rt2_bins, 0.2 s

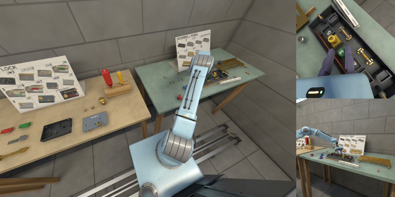R 444 -617 66, -37 -65 -66, -87 50 0, 28. Base. Camera 9 156 614, 57 -23 -79, -38 -93 0

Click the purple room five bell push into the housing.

0 128 129 137 128 128 128 157 128 128 128
